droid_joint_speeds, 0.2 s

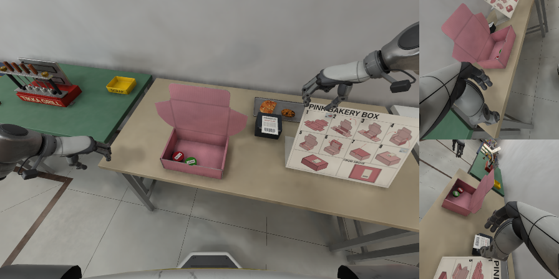R joints 103 91 -123 104 -40 34 116, 563 -339 356, 8 -4 -100, 50 87 0, 43, tips 14 21 134, 26 81 136, 7 81 135, -11 43 71. L joints 64 97 -113 113 -19 11 78, 463 410 172, 8 5 -100, -58 82 -1, 62, tips 12 -12 134, 26 -90 135, 7 -90 136, -11 -43 71. Torso joints 821. Base. Head 0 52. Camera 129 2 732, 62 0 -79, 0 -100 0

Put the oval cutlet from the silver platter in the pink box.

[0.00, 0.00, 0.00, 0.00, -0.01, 0.00, 0.01, 0.58, 0.000, 0.000, 0.000, 0.000, 0.000, 0.000, 0.000, 0.000, 0.000, 0.000, 0.000, 0.000, -0.01, 0.00, 0.01, 0.00, 0.01, 0.00, -0.01, 0.40, 0.000, 0.000, 0.000, 0.000, 0.000, 0.000, 0.000, 0.000, 0.000, 0.000, 0.000, 0.000, 0.000, 0.055, -0.299, 0.33, 0.00, 0.00]
